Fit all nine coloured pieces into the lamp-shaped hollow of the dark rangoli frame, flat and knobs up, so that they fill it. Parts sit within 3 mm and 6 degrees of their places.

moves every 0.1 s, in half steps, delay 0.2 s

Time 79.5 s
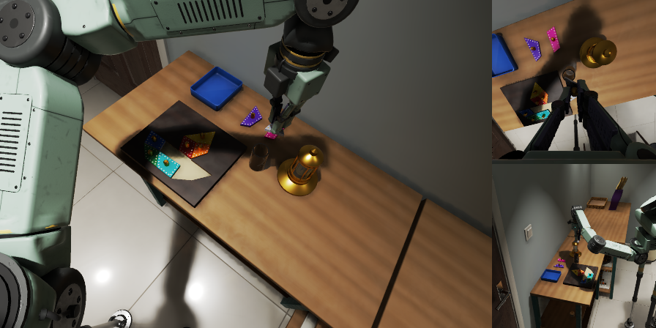C562 R524596324501600501553501415010e440563324

R416502486498582503500e423510494
R418500487499580502500e420500484
R419502486497580500500e418496477
R419508486499578502500e421508480
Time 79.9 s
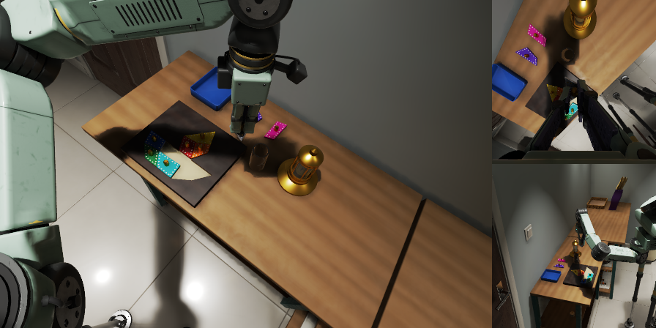C562 R506596321500600501496501400010e423567325

R421518487499578502500e420514477
R419540489499578502500e413516470
R422560488499576502500e411518463
R434578489499564502500e422532468
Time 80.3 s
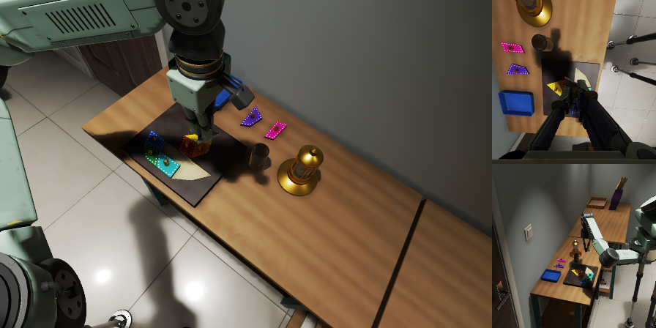C562 R488599319501600501441501419010e405568320

R449588493499550502500e437532472
R469592495499532502500e454526479
R485590497500516500500e474528491
R494584498500506500500
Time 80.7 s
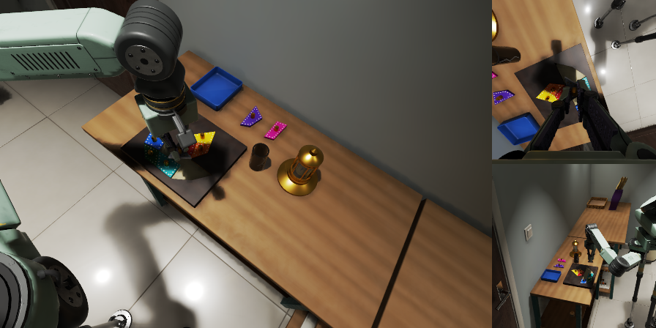C562 R475617317500600501412500452010e389574313

R497576500
R500552500
R500532500
R501514498
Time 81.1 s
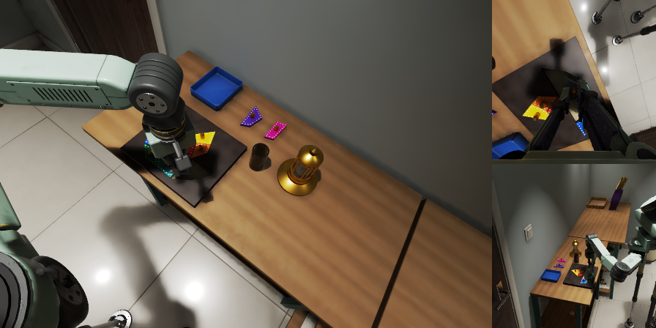C562 R474634317500600500410500456010e385581313

R500504500
hold
hold
R500500500
R501502498
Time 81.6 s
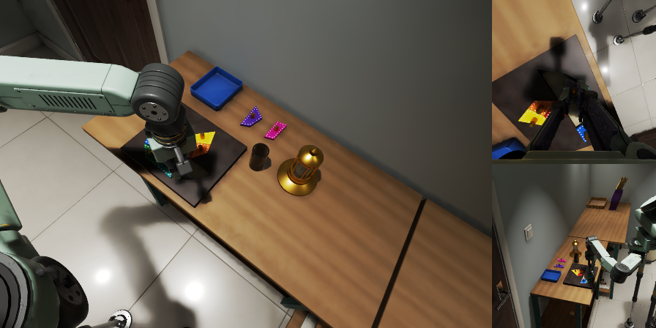C562 R474637316500600500410500456010e384583313

R501506498
R500508500
R500510500
R500510497
R498508496
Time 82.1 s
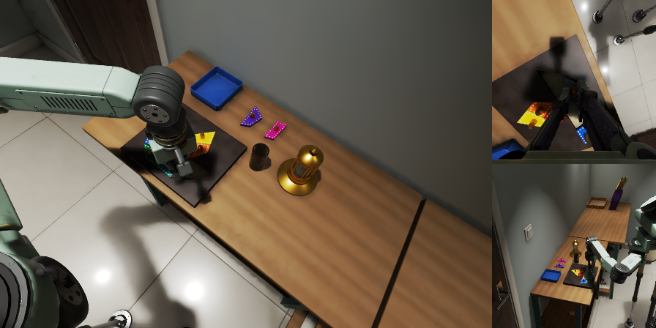C562 R474638316500600500410500456010e384583313

R498506499
R500504500
hold
hold
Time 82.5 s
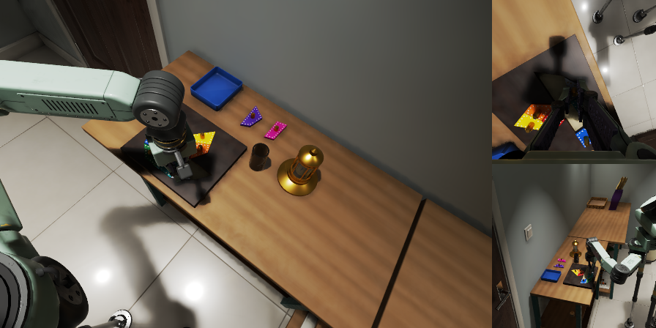C562 R474640316500600500410500456010e384584313

R500502500500500500513
hold
hold
hold
R500492500
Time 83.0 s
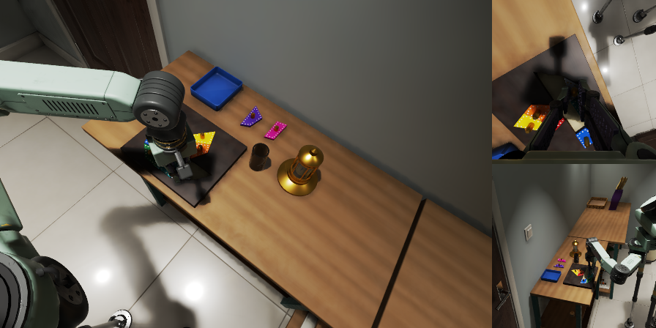C562 R474640316500600500410500456018e384584313

R500480500
R502466501500498500508
R507452507500494500500
R516452522500484500511
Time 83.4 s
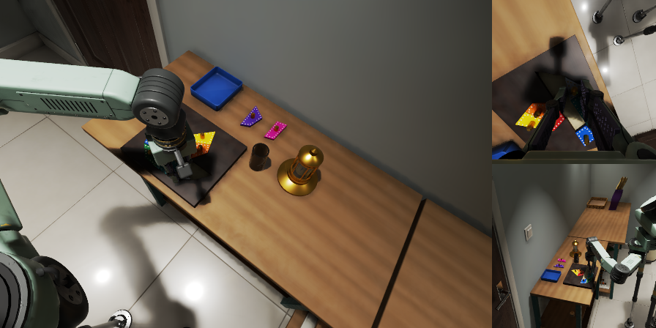C562 R474638316500600500410500456023e384583313

R530472541500470500500
R547490558498454499500
R564498571500440500500
R577500578500430500500
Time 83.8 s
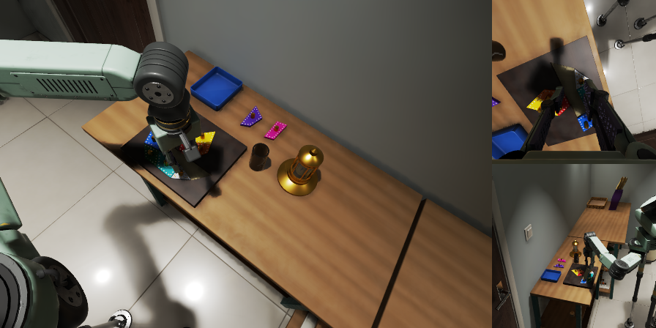C562 R478629321500600500417500445034e388578314

R584500575500426500500
R592500571503424500500
R598500563503422500500
R602500557503422500500
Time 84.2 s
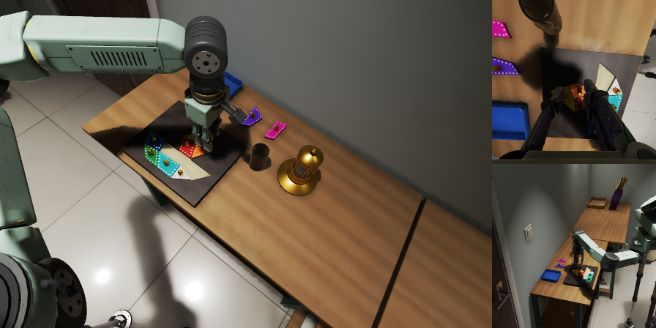C562 R493629336500600499453499412034e405572322

R605502549503424500500
R605502539503428500500
R595500529503438500500
R576500521504450498500
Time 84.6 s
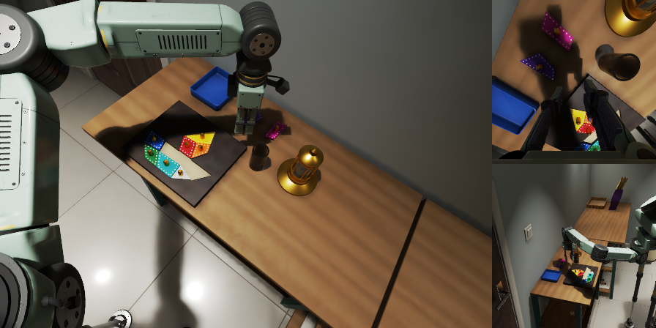C562 R515629348499600499508499400034e428569327

R551500512504468498500
R530500507501482498500
R512502504501492498500
R502502501
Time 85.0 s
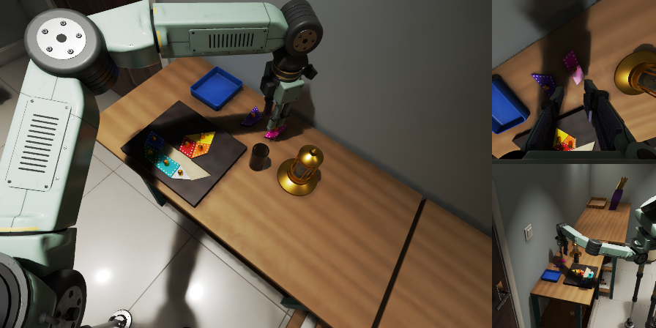C562 R532629353500600500544500410034e445570327

hold
hold
R509510504
R516522509
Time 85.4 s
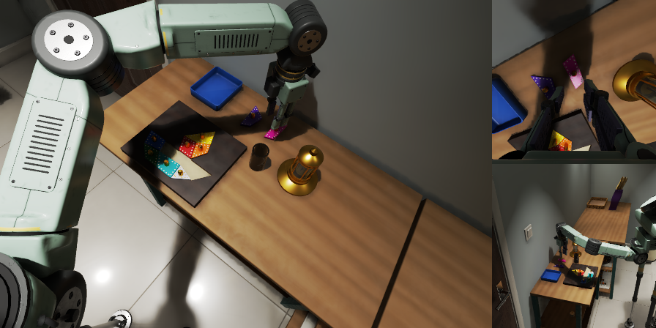C562 R533629353500600500547500412034e447570327

R520536510
R519544508
R513544507
R505540504500500500488
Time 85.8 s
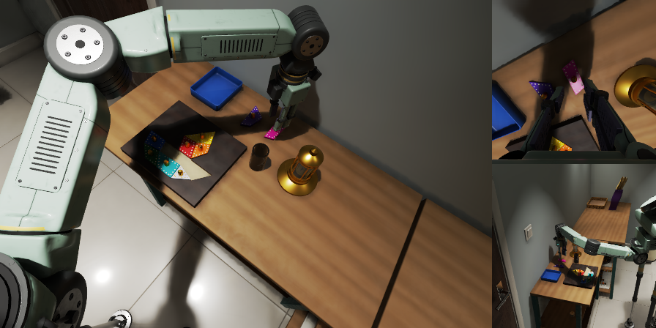C562 R536633355500600500547500412034e450572327

R502528501
R500518500
hold
hold
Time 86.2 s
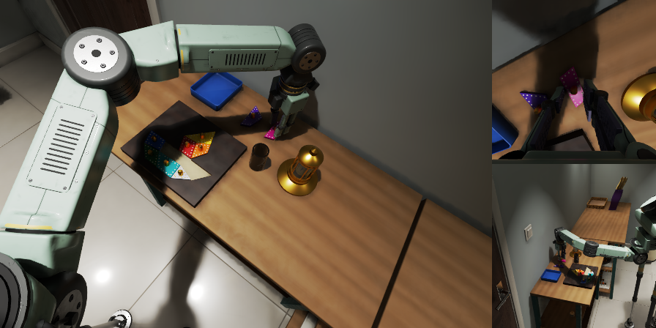C562 R538642356500600500547500412031e451577328

hold
R500500500500500500484
hold
hold
hold
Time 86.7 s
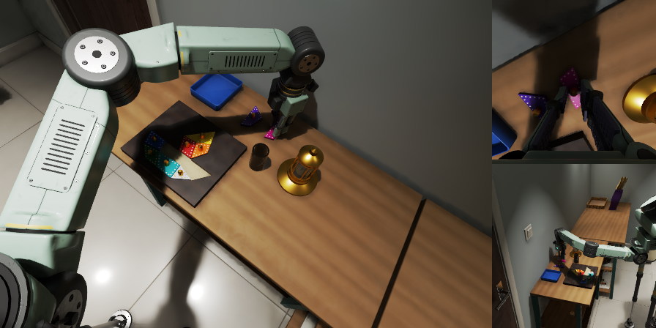C562 R537643356500600500547500412022e451577329

hold
hold
hold
hold
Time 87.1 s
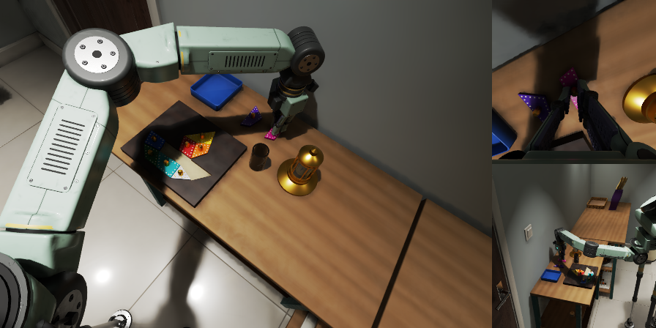C562 R537643356500600500547500412011e451577328

R500494500
R500484500
R500468500
R500456500
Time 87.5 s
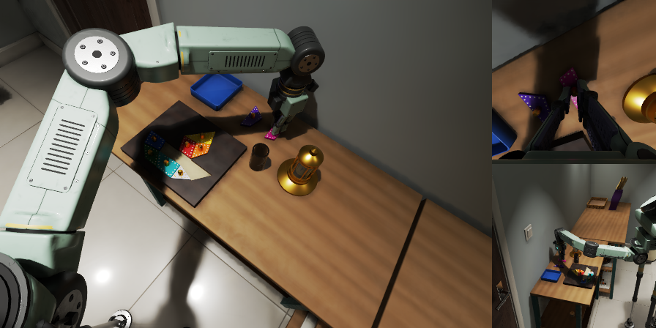C562 R537642356500600500547500412010e451577328

R500454500
R500464500
R500478500
hold
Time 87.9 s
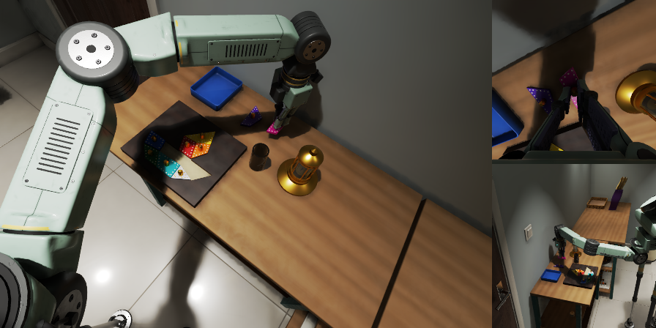C562 R537634356500600500547500412010e452573327

R500498500
hold
hold
R491494496500494500500
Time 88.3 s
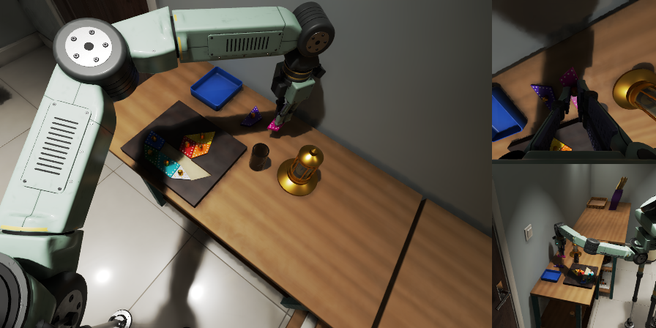C562 R537631356500600500547500412010e452572327

R475488490500484500500
R450490484500470500500
R430496477500456500500e423496504
R411500470500442500500e400508505
